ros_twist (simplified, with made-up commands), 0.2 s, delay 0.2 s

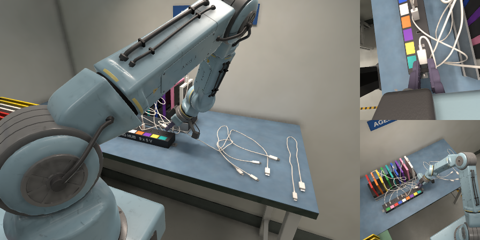R 567 69 875, 0 67 -74, 100 -1 0, 15. Camera -77 -248 1271, 82 34 -45, 38 -92 0

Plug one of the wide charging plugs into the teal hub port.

twist: {linear: {x: -0.128, y: -0.104, z: 0.019}, angular: {x: -0.17, y: 0.17, z: -0.80}}
gripper: {position: 0.000}
